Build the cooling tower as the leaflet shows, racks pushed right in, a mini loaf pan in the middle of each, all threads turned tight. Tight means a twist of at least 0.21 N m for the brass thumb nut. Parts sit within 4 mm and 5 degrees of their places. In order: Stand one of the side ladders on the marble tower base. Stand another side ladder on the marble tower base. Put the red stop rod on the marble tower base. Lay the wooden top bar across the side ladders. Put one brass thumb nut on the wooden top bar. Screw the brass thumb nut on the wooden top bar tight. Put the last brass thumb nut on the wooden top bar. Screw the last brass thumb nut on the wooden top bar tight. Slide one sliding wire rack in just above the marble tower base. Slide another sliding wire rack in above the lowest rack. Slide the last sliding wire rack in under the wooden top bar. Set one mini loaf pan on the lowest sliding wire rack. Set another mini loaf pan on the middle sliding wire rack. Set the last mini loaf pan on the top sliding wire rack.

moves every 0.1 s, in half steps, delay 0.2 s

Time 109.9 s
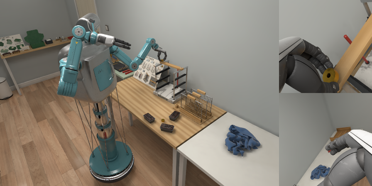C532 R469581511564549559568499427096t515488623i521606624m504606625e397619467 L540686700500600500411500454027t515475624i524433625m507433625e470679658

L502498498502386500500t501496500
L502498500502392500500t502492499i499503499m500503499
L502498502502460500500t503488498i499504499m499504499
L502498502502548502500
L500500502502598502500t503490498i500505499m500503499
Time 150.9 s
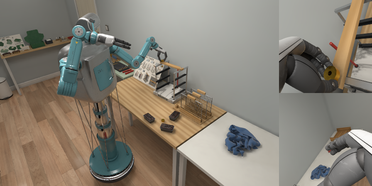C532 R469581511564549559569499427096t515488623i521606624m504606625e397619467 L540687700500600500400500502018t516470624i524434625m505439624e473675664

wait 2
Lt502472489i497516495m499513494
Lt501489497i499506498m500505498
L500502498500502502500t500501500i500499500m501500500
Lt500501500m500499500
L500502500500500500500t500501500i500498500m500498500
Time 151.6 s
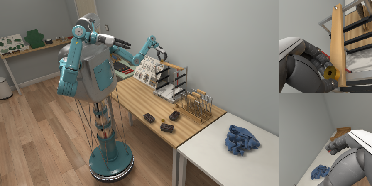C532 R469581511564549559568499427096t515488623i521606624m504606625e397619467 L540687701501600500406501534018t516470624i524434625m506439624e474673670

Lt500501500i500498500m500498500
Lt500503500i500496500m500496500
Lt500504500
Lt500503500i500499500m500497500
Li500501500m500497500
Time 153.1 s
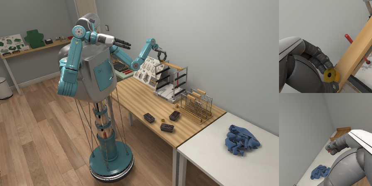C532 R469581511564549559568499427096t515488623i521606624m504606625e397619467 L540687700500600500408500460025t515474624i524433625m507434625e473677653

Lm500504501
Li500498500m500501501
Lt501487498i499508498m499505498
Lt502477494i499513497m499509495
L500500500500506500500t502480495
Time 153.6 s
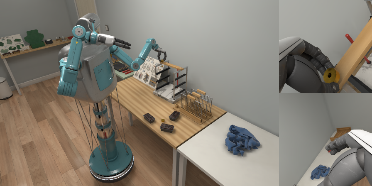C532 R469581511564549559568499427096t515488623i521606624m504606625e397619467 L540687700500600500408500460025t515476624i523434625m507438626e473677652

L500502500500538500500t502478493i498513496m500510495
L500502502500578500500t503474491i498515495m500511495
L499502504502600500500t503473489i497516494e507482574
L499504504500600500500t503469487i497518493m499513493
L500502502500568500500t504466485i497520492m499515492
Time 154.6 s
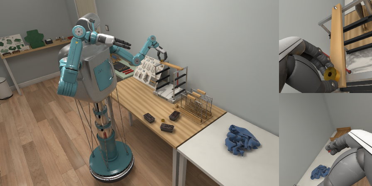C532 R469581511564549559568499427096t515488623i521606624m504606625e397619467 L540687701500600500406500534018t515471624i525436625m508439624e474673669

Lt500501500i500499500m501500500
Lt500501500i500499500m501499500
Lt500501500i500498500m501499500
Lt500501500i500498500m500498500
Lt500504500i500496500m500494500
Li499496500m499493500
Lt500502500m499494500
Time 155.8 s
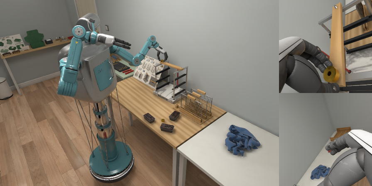C532 R469581511564549559568499427096t515488623i521606624m504606625e397619467 L540688701500600500405500530032t515477624i524430625m507430626e474673669

L499496496500400498500i500503500m500503500
L500496498500434498500t500495500i500505500m500506500
L500498500500474500500t500494500i500505500
Lt500494500i500505500m500506500
Lt500500499i500506500m500506500
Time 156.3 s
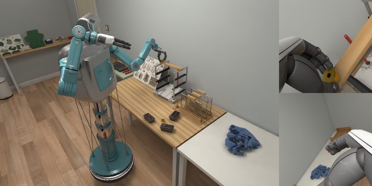C532 R469581510564549559568499427096t515488623i521606624m504606625e397619467 L540687700501600500408500461026t515474625i524433626m507434626e473677653

L502500500502500500500t500493498i499503499m500503499
Lt502477492i498510496m499509495
Lt504462485i497515494m499515492
L498500500500504500500t505458481i497519493m499518491
L500502502500538500500
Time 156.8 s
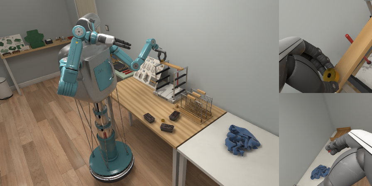C532 R469581511564549559568499427096t515488623i521606624m504606625e397619467 L540687700500600500408501460020t515472624i524436625m506438625e473677652

L501502504500578500500i497520492m499518491
L501502504500600502500
L501502506500600500500t505461481
L501502504500568500500
L500502502500528500500
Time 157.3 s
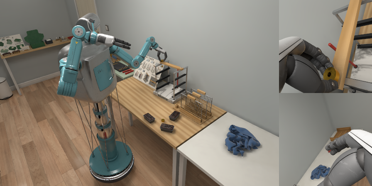C532 R469581511564549559568499427096t515488623i521606624m504606625e397619467 L540687700500600500400500505019t515471624i524436625m508438625e473676663

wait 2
Lt503468487i497516494m498515493
Lt501487497i499506499m499506498
Lt500501500i500499500m500499500
Lt500501500i500499500
Lt500501500i500498500m500498500
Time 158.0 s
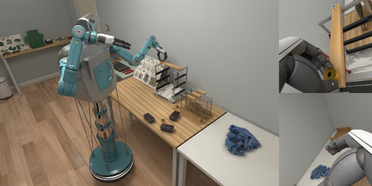C532 R469581511564549559568499427096t515488623i521606624m504606625e397619467 L540687701500600500406500535019t515471624i524436625m508438625e474673670

Lt500501500i500498500m500498500
Lt500504500i500495500m500494500
Lt500509500i500490500m500490500
Lt500507500i500492500m499491500
Li500497500
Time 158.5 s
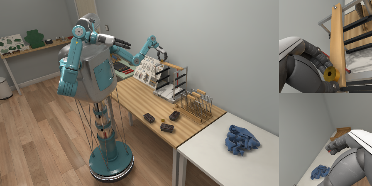C532 R469581511564549559568499427096t515488623i521606624m504606625e397619467 L540687701500600500406500535027t516475625i524432625m508434625e474673670

Lt500501500
hold
Lt500499500
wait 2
L500500498500456500500t500495500i500505500m500505500e499514460
L502500498500410500500t500496499i500502499m500502499
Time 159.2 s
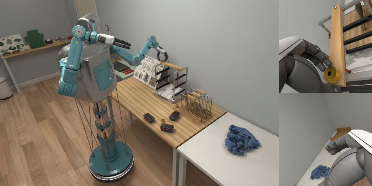C532 R469581511564549559568499427096t515488623i521606624m504606625e397619467 L540687701500600500406500535040t516481625i524426626m507425625e474673670

L501500496500392498500t500498500i500502500m500502500
L501498496500390498500t500499500i500501500m500501500
L500500498500388500500t500495499i500503500m499503500
L500500500500388500500t499500500i500501500m499500500
L502498498500388500500t500496500i500502500m500502500
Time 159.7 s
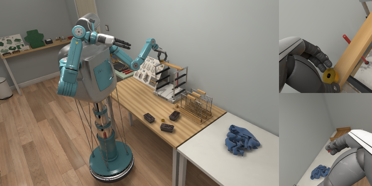C532 R469581511564549559568499427096t515488623i521606624m504606625e397619467 L540688700500600499410500456033t516477624i524429625m507429625e473677654

L502498498500390500500t500494499i499502499m500502499
L502498498502390500500t501491498i499504499m500504499
L502498500502404502500t501491498
L504498499502480500500t503491498i500503500m500503499
L502500502502562500500i500503500m500503500
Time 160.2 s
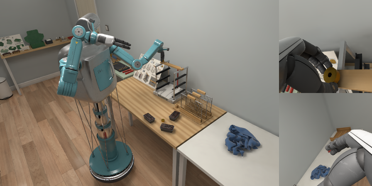C532 R469581511564549559568499427096t515488623i521606624m504606625e397619467 L540688699501600499489499401025t513473624i523433624m506432624e479670640

L498500502502602500500i500504500
L498500502502612500500t501494499i500505499m500502500
L500500500502614500500t499494499i499506499e473532554
L502500500500614500500t499493499i499506499m500502500
L500500500500614500500i499507499
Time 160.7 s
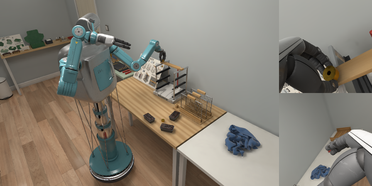C532 R469581511564549559568499427096t515488623i521606624m504606625e397619467 L540688699500600500432500426022t516471623i524433625m506435624e476674642

L500500500500614500500t500495499i500505499
L500502500500614500500t500498499i500502499m500501499
L498500500498600500500t501501500i500499500m500500499
L498500498498522500500t501501500i500498500m500498500
L500500498498438500500t500501500i500498500e497516450
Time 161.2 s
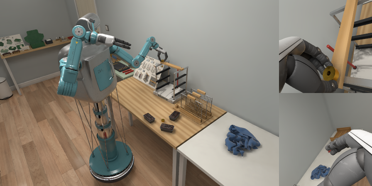C532 R469581511564549559569499427096t515488623i521606624m504606625e397619467 L541688700500600501402500519022t515471624i524432625m506435624e474675663

L499500496498396500500m500498500
L500498498498388498500
L502500500500386498500
L502500502500384500500i500501500
L502500500500384500500
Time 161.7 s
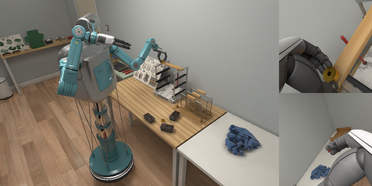C532 R469581511564549559568499427096t515488623i521606624m504606625e397619467 L540688699500600499409500459026t514473624i524430625m506433624e473677654

L502498500500386500500t501501500i500503500m500500501
L504498499500386502500t502499500i500501500m500498501
L504498499502400502500t503494499i500502499m500501500
L504498501504478499500t503489498i500503499m500503499
L502500502502560500500t503488498i500504499
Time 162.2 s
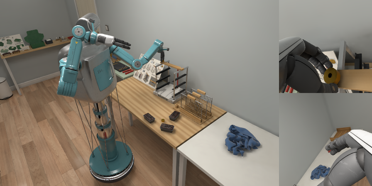C532 R469581511564549559568499427096t515488623i521606624m504606625e397619467 L540688699500600499488499401029t512476624i524432625m506432625e480669639

L498500500500602500500t502493499
L498500500502612500500t501493498i499504499e466542535
L500500502502614500500m500502499
L500500502502614500500t500492498i499506499m500503499
L500500502500614500500
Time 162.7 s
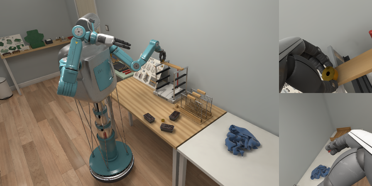C532 R469581511564549559568499427096t515488623i521606624m504606625e397619467 L540688699500600500432500426022t515471624i524433625m506434624e476674641

L500500502500614500500t499494499i500504499m500502500
L500500502498614500500t500498500i500501500m500501500
L498500502498598500500t500501500i500499500m500499500
L498500502498522500500i500498500m500498500
L500500500498438500500e497514450
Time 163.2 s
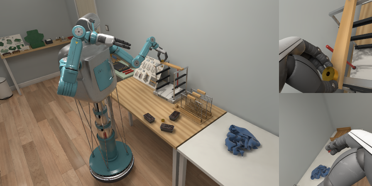C532 R469581511564549559569499427096t515488623i521606624m504606625e397619467 L540688699500600501401500511022t515471624i524433625m506435624e474675662

L501500496498396498500m500499500
L500498498498386498500
L500500500498386500500i500501500
L502500502500386500500
L502500500500386500500t501499499
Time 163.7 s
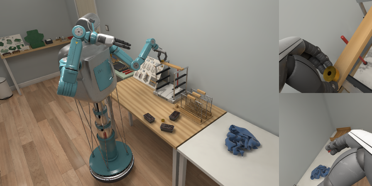C532 R469581510564549559568499427096t515488623i521606624m504606625e397619467 L540688699500600500405500468026t515473624i524431625m506433624e473677652

L502498498500386502500t501501500i500502500m500501501
L504498499500384502500t502499500i499500500m500499501
L504498501502400500500t502494500i500502500m500501500
L502498502502478500500t502490498i500503499m500503498
L500500502502562502500t501490498i500504499
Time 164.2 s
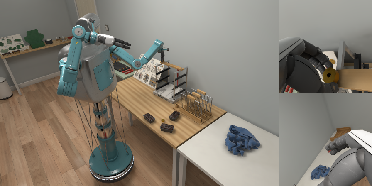C532 R469581511564549559568499427096t515488623i521606624m504606625e397619467 L540688699501600499488499401027t514474624i523432625m506433625e480669638

L500500502502604500500t502490498i499504499m500504499
L500500502502612500500t500491498e466544535
L500500502502614500500
L500500502502614500500
L500500502500614500500
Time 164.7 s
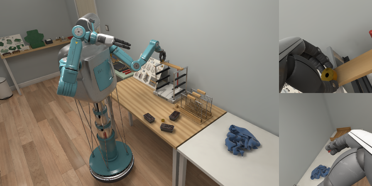C532 R469581511564549559568499427096t515488623i521606624m504606625e397619467 L540688699500600500433500426023t516472624i523434625m506434625e476673640

L500500502500616500500t499493498i500502499m500503499
L500500502500616500500t500498500i500501500m500501500
L500500502500608500500t500501500i500499500m500499500
L500500502498568498500t500502500i500499500m500498500
L500500502498526498500i500499500
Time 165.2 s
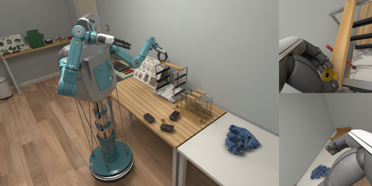C532 R469581511564549559569499427096t515488623i521606624m504606625e397619467 L540688699500600501402500520024t516472624i524433625m506434625e474675661

hold
hold
L502500500498454500500t499499500e499514460
L502500500498408500500
L499500496500388500500
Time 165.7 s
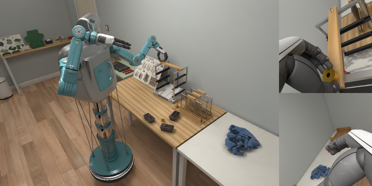C532 R469581511564549559568499427096t515488623i521606624m504606625e397619467 L540688700501600500407500536027t516475624i524432625m506432625e475672668

L499500496500386500500
L500500500500386500500
L502500500500386500500t501498499
L502498500500386500500
L502498500500386502500t501498499
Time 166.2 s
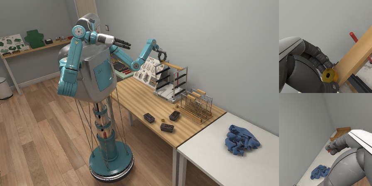C532 R469581511564549559568499427096t515488623i521606624m504606625e397619467 L540688700500600499420500440028t515475624i524432625m506432625e474676648

L502498500500386502500
L502500500502394502500t501497500
L500498500504432501500m500503499
L498498500502474500500t501499500
L498500500500496500500
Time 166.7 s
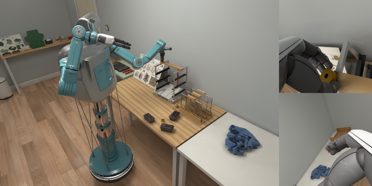C532 R469581511564549559568499427096t515488623i521606624m504606625e397619467 L540688699500600499505499400027t515474624i524432625m506431625e483666637

hold
Lt499502501i500501501m500502501
Li500503501m500504501
Li500504500m500504500
Li500507500m500506500
Li500506500m500501500
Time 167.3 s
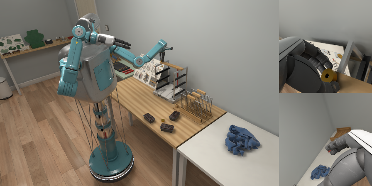C532 R469581511564549559568499427096t515488623i521606624m504606625e397619467 L540688700500600500510500400027t516475624i524433626m506433626e484664638

Lt500497499i500501499m500501499
Lt500492499i500501499m500502499
Lt500490498i499502498m500503498
L500500500500508500500t500493499m500503499
L502500500500546500500
L502500500500586500500i500504499
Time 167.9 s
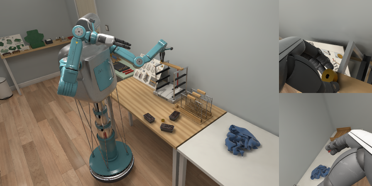C532 R469581511564549559568499427096t515488623i521606624m504606625e397619467 L540688700500600500510500400023t515474625i524436626m506435625e484664638

L498500500500608500500
L500500500502614500500t499494498e465542531
L500500500502614500500t498493498m500503499
L500500500500614500500m500504499
L498500502500614500500t498492499
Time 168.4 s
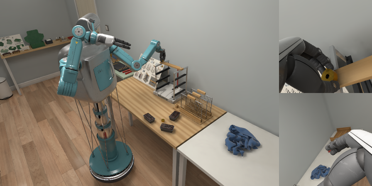C532 R469581511564549559569499427096t515488623i521606624m504606625e397619467 L540688699500600500440500420022t517473624i524438625m506436625e477673640

L498500502500614500500
L500500502500614500500t495493498
L501502504498606500500m500504498
L499502506498566500500
L499502506498526500500t494494499i500502500m500504499
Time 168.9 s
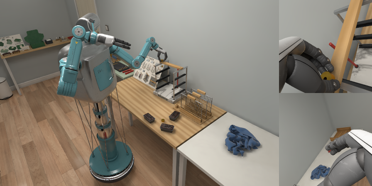C532 R469581511564549559568499427096t515488623i521606624m504606625e397619467 L540688699500600501401500511018t519472624i524440624m506437625e475674660

Lt492495499
hold
Lt494496499m500502499
Lt498499500i500499500m500501500
Lt500501500m500499500
Lt500502500i500498500m500498500
Lt499502500i500497500m500498500
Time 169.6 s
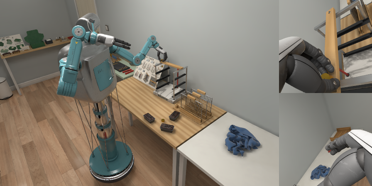C532 R469581510564549559568499427096t515488623i521606624m504606625e397619467 L540687699501600500409501540016t520470624i524442624m506438625e476672667

Lt498503500i500496500m500497500
Lt497506500i500492501m500493500
Lt494509500i500490501m500489500
Lt493509500i500491501m500490500
Lt494506500i500493501m500496500
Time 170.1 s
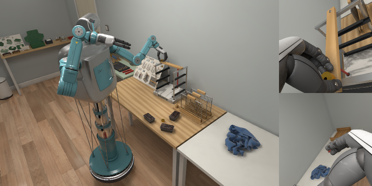C532 R469581511564549559568499427096t515488623i521606624m504606625e397619467 L540688699501600500408501540025t521475624i524437624m506434625e476672668

Lt498500500i500497500m500501500
Lt500497500m500502500
hold
hold
Lt500496500i500503500m500504500
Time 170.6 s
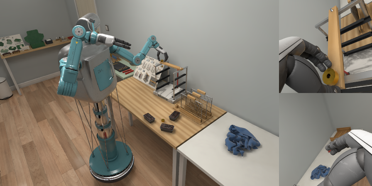C532 R469581511564549559568499427096t515488623i521606624m504606625e397619467 L540688700500600500408500540040t515482624i524427625m506426625e476671668

Lt500494500m500503500
Lt500499500i500501500m500501500
Lt500497500i500502500m500502500
L502500500500482500500t501487497i499507499m500507498
L502500500500440500500t502479494i499511497m500511496e495520448
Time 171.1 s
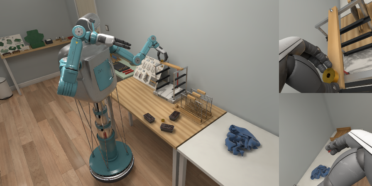C532 R469581511564549559568499427096t515488623i521606624m504606625e397619467 L540688700500600500408500540032t515477624i524429625m506429625e476671668

L500500498500404500500t500502500i500499500m500499500
L502500498500388500500t501505501i501496501m500495502
L502500500500402500500t504495499i500501500m500502500
L500498500502446498500t503481495i499509498m500509497
Lt504470490i498515496m499515495
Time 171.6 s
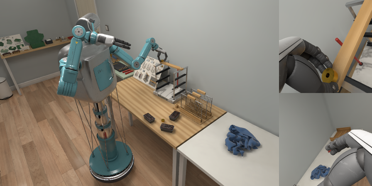C532 R469581510564549559568499427096t515488623i521606624m504606625e397619467 L540688699500600499404500473029t514475624i524431625m506431625e474676654

L500500500500498500500
L502500500500514502500
L502502502500554502500t505474490i498514496m500513495e505494538
L501502504500588500500t504475490i498513496m500511495
L503502504500602500500t500482494i499510497m500506497
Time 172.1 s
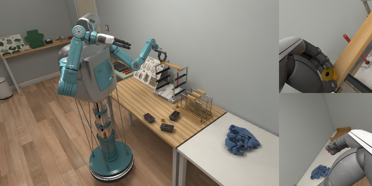C532 R469581511564549559568499427096t515488623i521606624m504606625e397619467 L540688700500600500405500468020t515470623i523434625m506436624e474676650

L502502502500590500500t496479493i499512497m500506498
L500502498500552500500t493476492i499515496
Lt493473490i499517495m500506498
Lt491474489
Lm501506497
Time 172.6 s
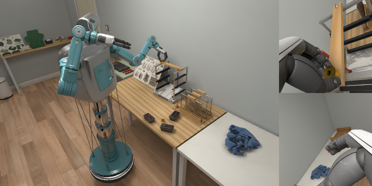C532 R469581511564549559568499427096t515488623i521606624m504606625e397619467 L540688701500600500406500534019t523469624i523432625m505439623e476672667

Lt495485495i499510497m501504498
Lt499498500i500502500m500501500
Lt500501500i500499500m500499500
Lt499501500i499498500m500498500
Lt499501500i499497500m500497500
Lt499502500i500497500m500497500
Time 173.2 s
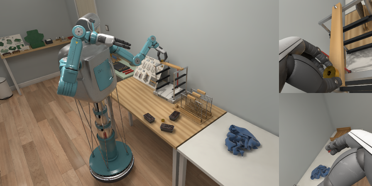C532 R469581511564549559568499427096t515488623i521606624m504606625e397619467 L540688701501600500406500534020t524471624i524432625m505439624e476672667

Lt497509500i500492500m500490501
Lt493510500i501491500m501488501
Lt491510500i501491500m502491501
Lt495503500
Lm501500501
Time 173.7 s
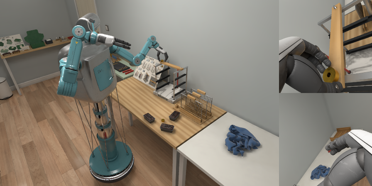C532 R469581511564549559568499427096t515488623i521606624m504606625e397619467 L540688700500600500406500534040t519480624i523423625m505427625e476672667

Lt500498500
hold
Li501500500
Li500501500
L502492500
L500470498i500502500
L495458485502502498500i500503500
L490468455505506493500i500504500
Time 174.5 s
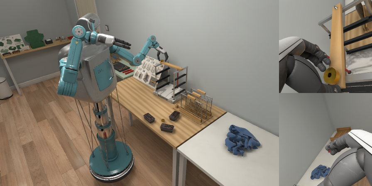C532 R469581511564549559568499427096t515488623i521606624m504606625e397619467 L540687700500600500406500534042t516481624i524421625m506426626e476672667

L482492426508508490500i500504500e485532442
L475512407507508493500
L470522400503508495500e449550442
L466528401500508498500e431552470
L462534403498508500500e423552492
